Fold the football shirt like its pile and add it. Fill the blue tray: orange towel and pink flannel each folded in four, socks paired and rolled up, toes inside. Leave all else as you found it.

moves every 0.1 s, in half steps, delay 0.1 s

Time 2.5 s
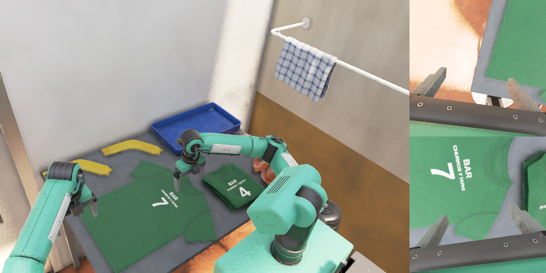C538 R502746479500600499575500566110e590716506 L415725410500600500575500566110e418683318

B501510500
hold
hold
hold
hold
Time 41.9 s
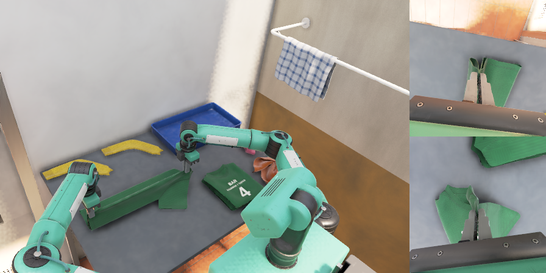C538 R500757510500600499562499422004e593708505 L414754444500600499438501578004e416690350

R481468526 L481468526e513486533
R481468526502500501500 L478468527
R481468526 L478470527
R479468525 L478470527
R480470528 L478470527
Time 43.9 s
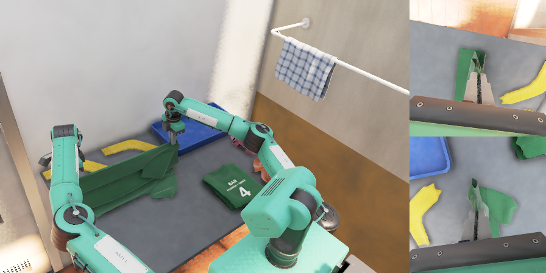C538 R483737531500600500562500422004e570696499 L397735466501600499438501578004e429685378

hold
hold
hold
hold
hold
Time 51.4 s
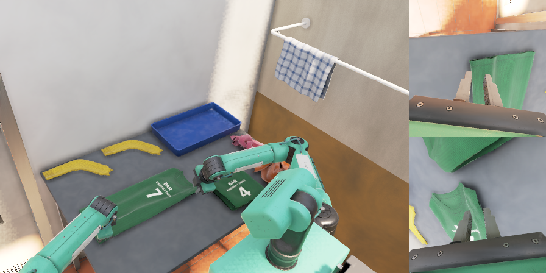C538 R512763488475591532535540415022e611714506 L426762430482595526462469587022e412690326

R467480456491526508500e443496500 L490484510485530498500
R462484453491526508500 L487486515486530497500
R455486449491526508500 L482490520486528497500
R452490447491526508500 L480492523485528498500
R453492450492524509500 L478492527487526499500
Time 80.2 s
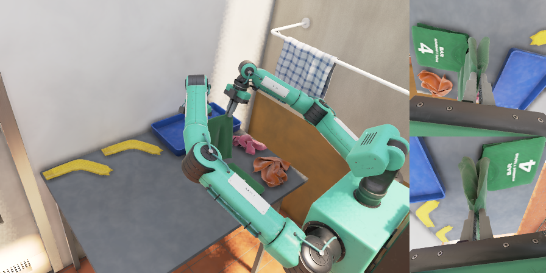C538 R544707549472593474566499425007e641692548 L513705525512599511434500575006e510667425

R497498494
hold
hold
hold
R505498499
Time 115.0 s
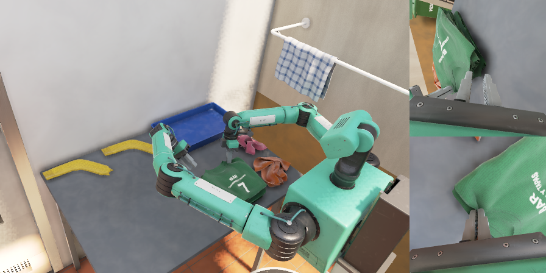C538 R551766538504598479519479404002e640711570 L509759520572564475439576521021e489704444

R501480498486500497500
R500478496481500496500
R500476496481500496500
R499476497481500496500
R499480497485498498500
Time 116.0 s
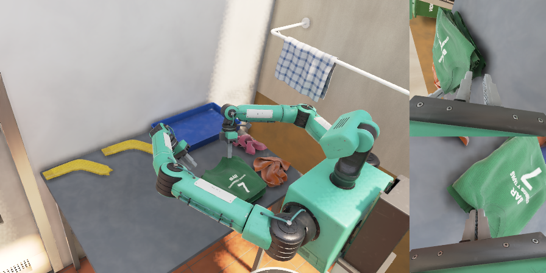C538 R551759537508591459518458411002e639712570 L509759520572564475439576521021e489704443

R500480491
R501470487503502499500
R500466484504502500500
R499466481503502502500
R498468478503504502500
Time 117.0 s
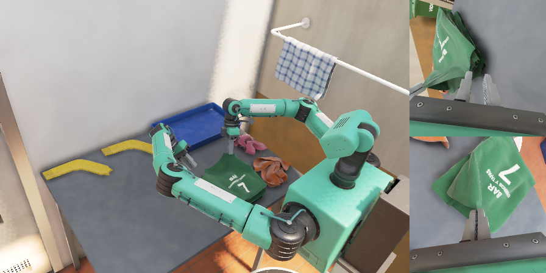C538 R550745529506593464514464408002e637704570 L509759520572564475439576521021e489704444

R500478472508504502500
R501480470509502500500
R499480469507502499500
R500480468506504501500
R501482466508504502500
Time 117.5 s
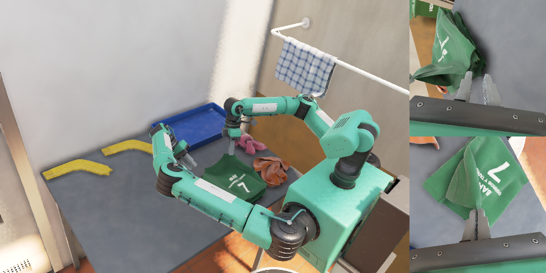C538 R549740521504595471511470405002e634699568 L509759520572564475439576521021e489704444

R501484466509502500500
R499484465507502499500
R501488466506504501500
R501490470506504501500
R501492478
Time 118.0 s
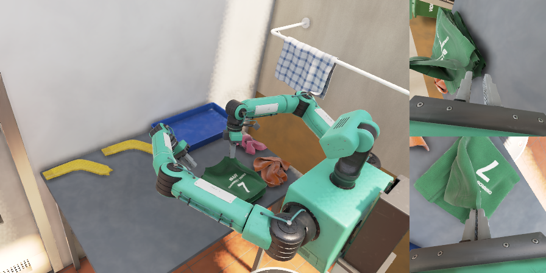C538 R549736511502597478508478403002e629693566 L509759520572564475439576521021e489704444

R501494482503500502500
R501498489502500501500
hold
hold
hold
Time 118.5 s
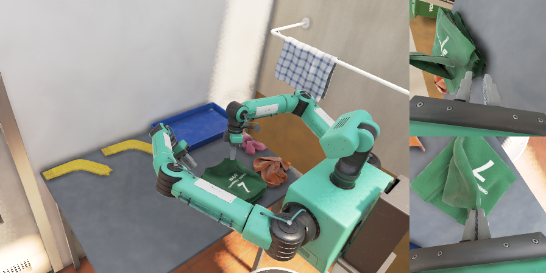C538 R549735509502598479508479403002e628693565 L509759520572564475439576521021e489704444

hold
hold
hold
hold
hold
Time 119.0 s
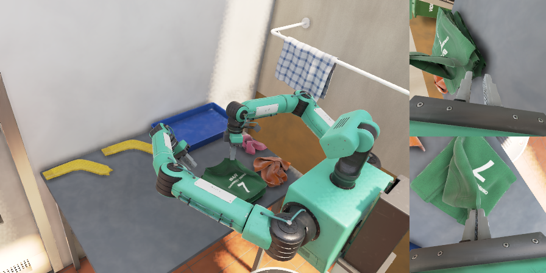C538 R549735509502598479508479403002e628693565 L509759520572564475439576521021e489704444

hold
hold
hold
hold
hold
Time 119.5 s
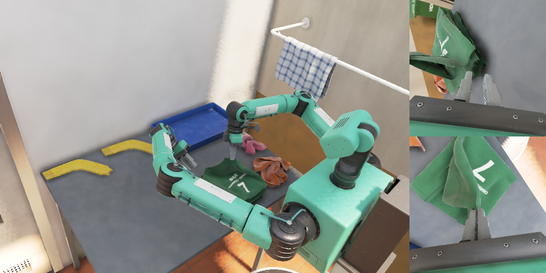C538 R549735509502598479508479403002e628693565 L509759520572564475439576521021e489704444

hold
hold
hold
hold
hold
R499504495
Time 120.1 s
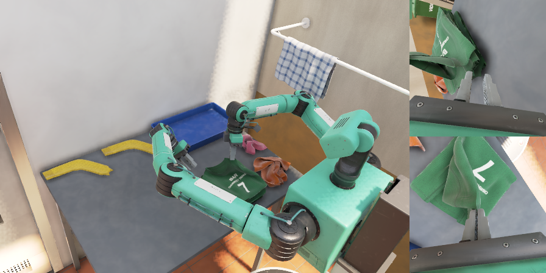C538 R549735509502598479508479403002e628693565 L509759520572564475439576521021e489704444

R497512489
R495520485
R495524485497500501500
R495526488
R497526494496500500500
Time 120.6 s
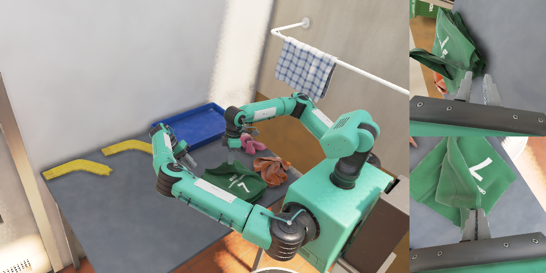C538 R547741506502597478508477403002e626696565 L509759520572564475439576521021e489704444

R499528497493500501500
R499530502491498500500
R500530504489496499500
R499528506487496499500
R500526509487498499500
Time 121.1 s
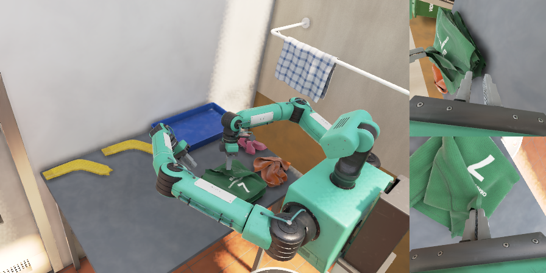C538 R546749506503595470510470405002e626702565 L509759520572564475439576521021e489704444

R499522511489498499500
R500516512488498498500
R501510514487498499500
R503508520487498499500
R505504524488498498500
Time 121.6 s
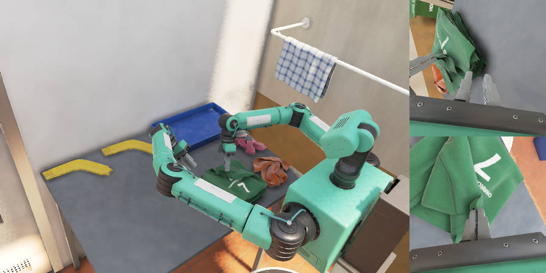C538 R545754510505591459512458410002e629709566 L509759520572564475439576521021e489704444

R507504527488498498500
R509504528487498499500
R508504530487498499500
R508504530488498498500
R507504527488498498500
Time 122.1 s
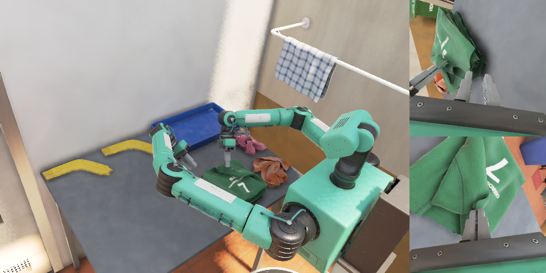C538 R547756518508585448512447416002e633714568 L509759520572565475439576521021e489704444

R507504527489498499500
R507506527489498499500
R508506526489498499500
R508504526489498499500
R508504526489498499500
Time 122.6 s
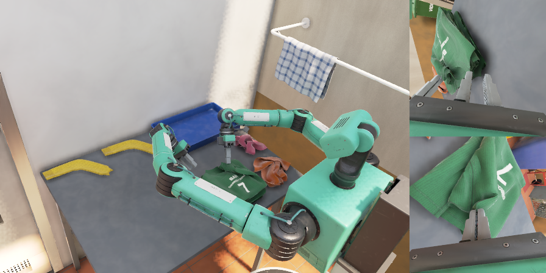C538 R549758526510579439513438422002e636718568 L509759520572564475439576521021e489704444

R508506526489498499500
R508504526489498499500
R506504526489498499500
R506504526490498497500
R507504525490498497500
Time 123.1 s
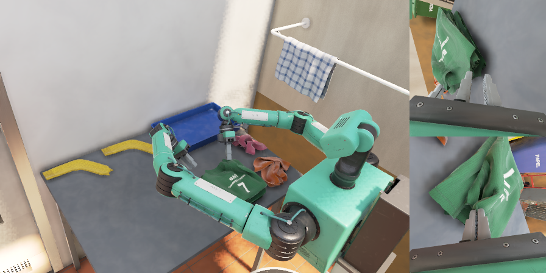C538 R550759534513572432513431429002e637721568 L509759520572565475439576521021e489704444

R509506524491498500500
R509506521491500500500
R507504520492500498500
R505502515494500499500
R504500509496500500500
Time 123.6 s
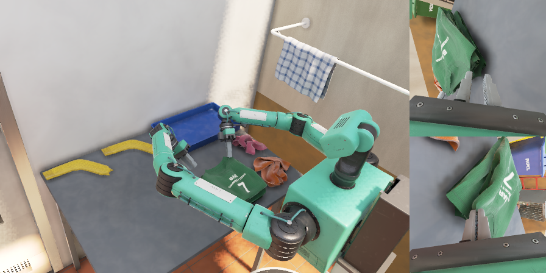C538 R552761540514566426513425435002e637724568 L509759520572565475439576521021e489704443

hold
R502498501
hold
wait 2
R503502499
R506506501498500499500
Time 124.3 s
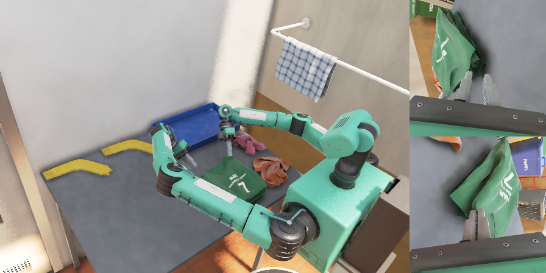C538 R552761542514565425512424436002e637724568 L509759520572564475439576521021e489704443

R508506502
R506506501
hold
R503500499
hold
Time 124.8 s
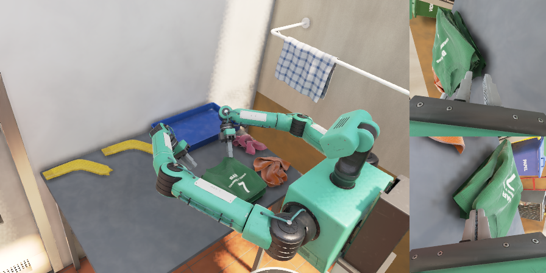C538 R553763542515564425512423437002e637725568 L509759520572564475439576521021e489704443

hold
hold
hold
R502498497500500500510
hold
R501498498
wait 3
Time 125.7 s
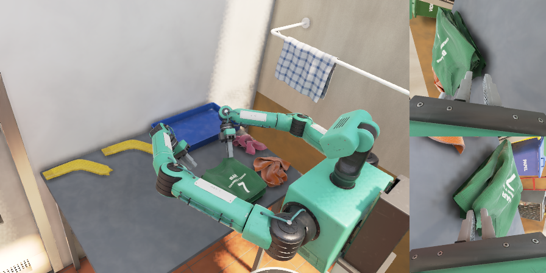C538 R553763542515564425512423437012e637725568 L509759520572564475439576521021e489704444

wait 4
R501498503 L508498493501500498505
R499498506 L515498490
R500496509500498500500 L520496489
R499496511 L524496486503498499500
R499496513 L526498487
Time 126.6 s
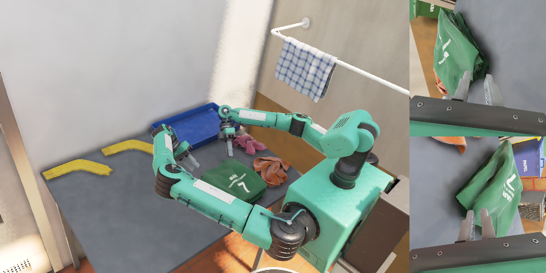C538 R553763544515564425513423437012e636725567 L513758518573564476440577521026e488704441

R499496513 L520498489
R498494515 L518498492503500499500
R500492516 L513498494e499498497
R501490514e489488499 L510498494e501496503
R501486514 L510498494
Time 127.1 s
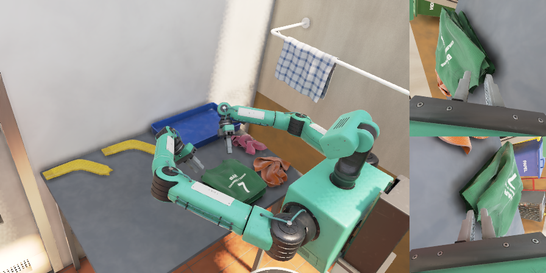C538 R552762549515564425512423437012e634723567 L518759516573564478440577522026e485702437

R500480516 L510500494
R501480514 L509502496
R503480515
R504482514 L505500499
R504484509
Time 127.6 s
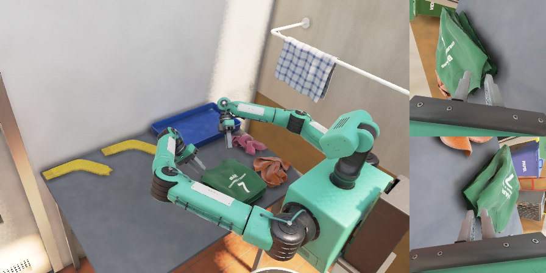C538 R552757553515564425513423437012e633720567 L519759516573564478440577522026e485702436

R501488505e492484498 L504500498
hold
hold
R503498499
L501498498
hold
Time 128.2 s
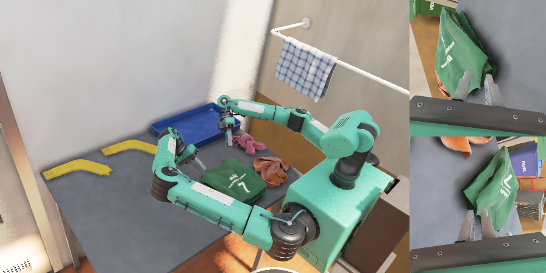C538 R552756555515564425513423437012e633718567 L519759516573564478440577522026e485703436

L503500499
L505504499497498501500
L508506498
L510506499497496501500
L512504500
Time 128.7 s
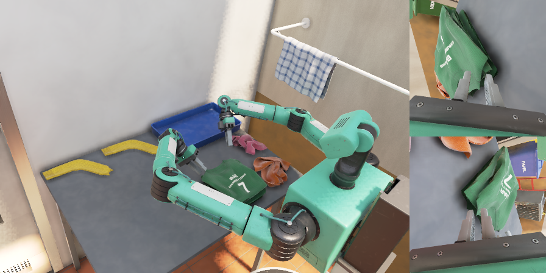C538 R552756555515564425513423437012e633717567 L520761516573564477439577520026e485703437

L513502498497498501500
L512500495
L512498495
L512496495
L512492495
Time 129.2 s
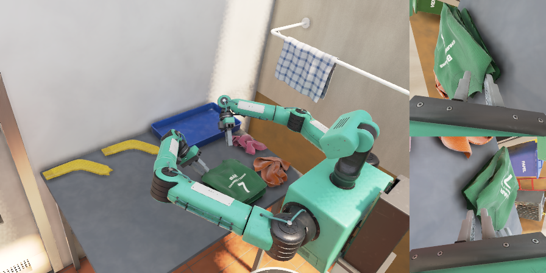C538 R552756555515564425513423437012e633717567 L523761515574564477439577518026e485703436

L509490496
L509490496
L509492496
L509494496
L508496498
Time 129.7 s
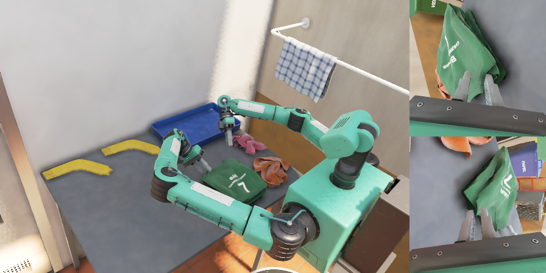C538 R552756555515564425513423437012e633717567 L526759514574564478439577518026e485702436

L506498497
hold
hold
hold
L503498499503500506500
L504500498505500512500
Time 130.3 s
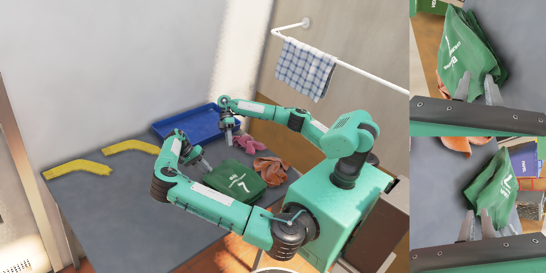C538 R552756555515564425513423437012e633718567 L527759514573564478438577519026e484701435

L504500498505500519500
L504500498507500525500
L503500499508500526500
L504502498508500526500
L504502498507500525500e505464499
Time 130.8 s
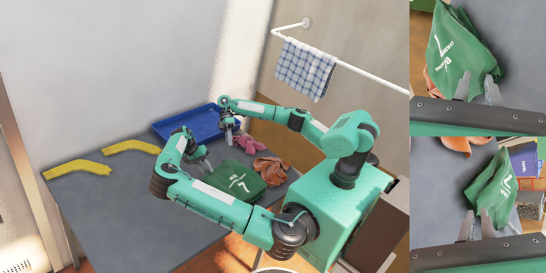C538 R552756555515564425513423437012e633717567 L527760514561577482426563522026e484695433

L501502498507500525500
L503502499508500526500
L503502499508500526500
L502502497507500525500
L502502497508500523500
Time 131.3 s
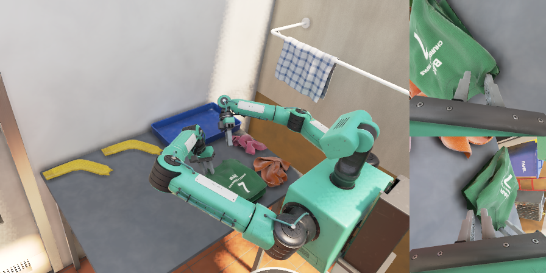C538 R552756555515564425513423437012e633718567 L528761514540591488413542526026e486686433

L503504499508500523500
L501504498505500519500
L503502499504500514500
L501500498503500511500
hold
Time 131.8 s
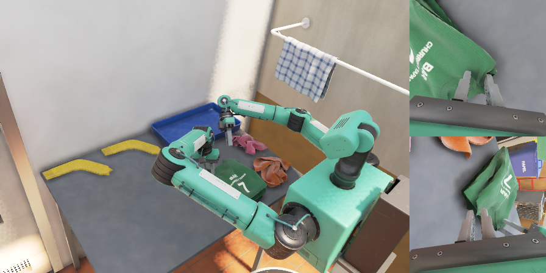C538 R552756555515564425513423437012e633718567 L528762514523597493407524528026e488679433

L501498498501500503500
hold
hold
L501500498500500500490
L501502498
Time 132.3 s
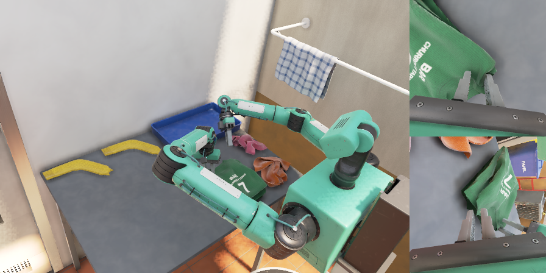C538 R552756555515564425513423437012e633718567 L528763514520598494406520528026e488678434

L501504498
L499504497
hold
L501498498
hold
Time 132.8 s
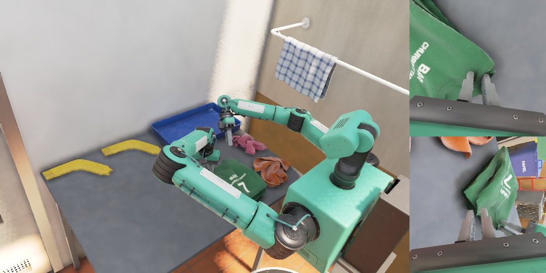C538 R552756555515564425513423437012e633718567 L528764514520598494406520528016e488678434

hold
L498500499500500500485
hold
L498498499
hold
hold
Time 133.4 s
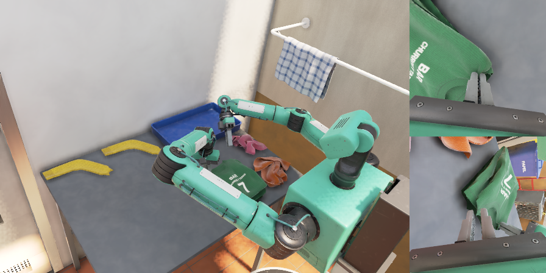C538 R552756555515564425513423437012e633718567 L527764514520598494406521528003e488678434

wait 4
L503494499499500497500
L503490499499500493500
L503484499497500489500
L505480499496500486500
L505478499497500485500
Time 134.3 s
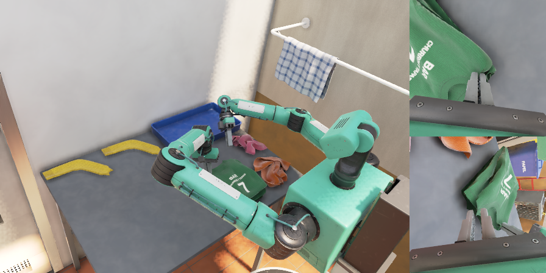C538 R552756555515564425513423437012e633718567 L528761514527596492408528528003e487680433

L504478500497500485500
L504478500495502485500
L504480500496500486500
L505484499497500489500
L504488498498500492500
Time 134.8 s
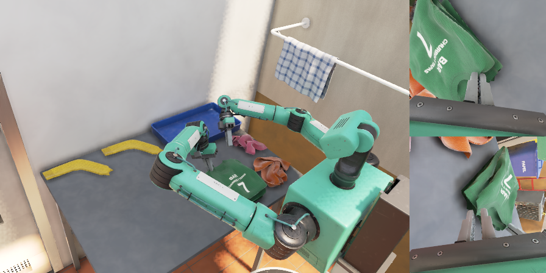C538 R552756555515564425513423437012e633718567 L529756515539591489413541527003e486683432

hold
hold
hold
L505492499499500502500
L507484499501498503500e507486508
L512476500501498505500
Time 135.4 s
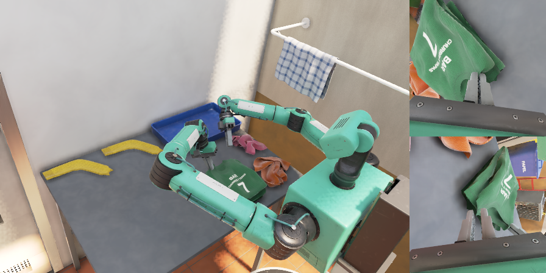C538 R552756555515564425512423437012e633718567 L529754515540591488413542526003e486683432

L516472500501498505500
L516472500501498505500
L516474500501498505500
L518476501501498505500
L520476502501498505500
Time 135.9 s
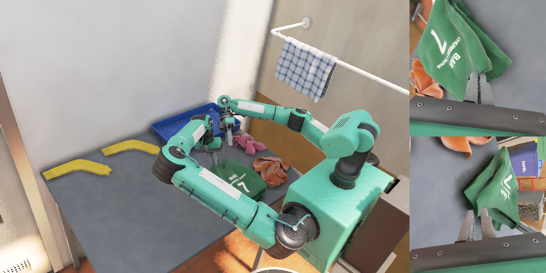C538 R552756555515564425513423437012e633717567 L533747515535593490410537525003e488676432

L522480501500498504500
L523480499501496505500
L524480498501496505500
L526482499501498505500
L529482498501498505500
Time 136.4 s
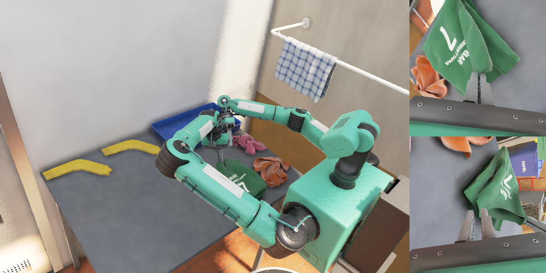C538 R552756555515564425513423437012e633717567 L539742515531595492408532523003e491671433

L531482499501496505500
L531484499501496505500
L531486499501496507500
L531488499501496507500
L529488498501498505500e518478513
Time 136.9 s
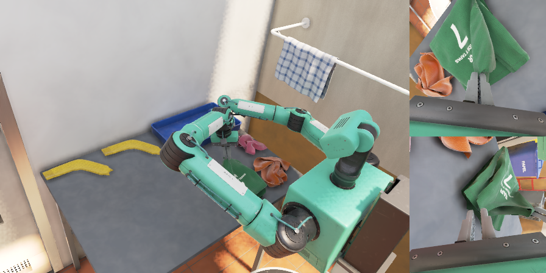C538 R552756555515564425513423437012e633717567 L548738516524597494405525520003e495664437

L525490500503498506500
L522494501501496505500
L520500502
L520510502
L517520503501500498500
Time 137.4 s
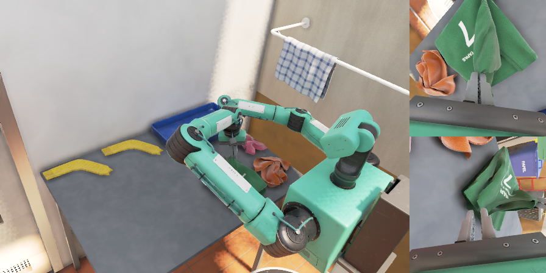C538 R552756555515564425513423437012e633717567 L553738516521598495404522518003e499661439

L514528503500500496500
L508530502499500493500
L502530501498500492500
L497528501499502490500
L495526501498504487500
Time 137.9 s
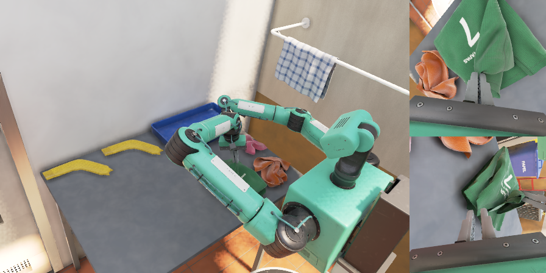C538 R552756555515564425513423437012e633717567 L556747518528596494406528519003e497668442

L496514500
L498504499499500497500
hold
hold
hold
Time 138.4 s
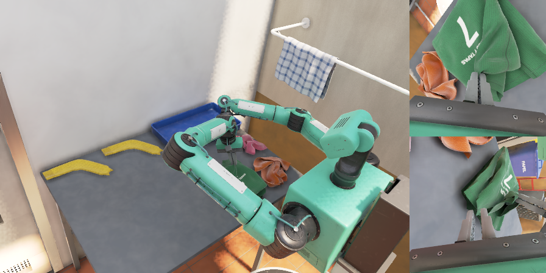C538 R552756555515564425513423437012e633717567 L555749518531595493407532520003e495671442

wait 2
L496506500499502493500
L490514501498502487500
L486516501496502486500
L482512499496502486500
L479508497498502487500
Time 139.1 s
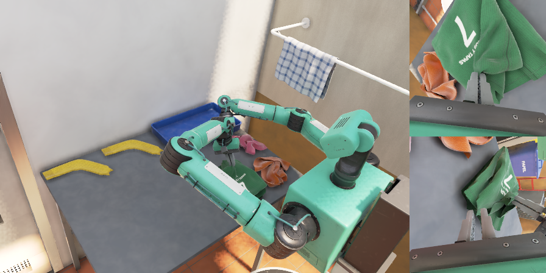C538 R552756555515564425513423437012e633717567 L552751519539591490411540521003e492678442

L475506495498502487500
L473504494498502487500
L472504493496502486500
L472504493496502486500
L472504493498502487500
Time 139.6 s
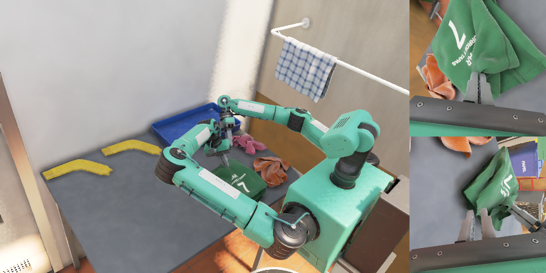C538 R552756555515564425513423437012e633717567 L546753518549586487416551521003e489684439

L473504494497502489500
L475506495495502488500
L474506497495502488500
L473506494497502489500
L475506495498502487500e497522501
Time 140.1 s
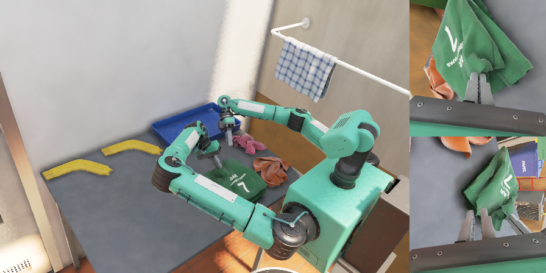C538 R552756555515564425513423437012e633717567 L538755517558579483423561521003e486691436

L476506493498502487500
L475506495497502489500
L475508495497502489500
L477510496497502489500
L477508496497502489500
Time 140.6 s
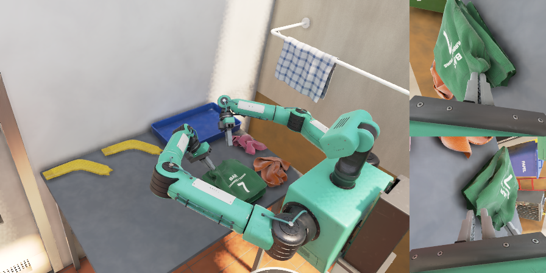C538 R552756555515564425513423437012e633717567 L530757516567571480432570520003e485698436

L480508495496500491500
L483506497498500492500
L488504498499500493500
L490504497499500495500
hold
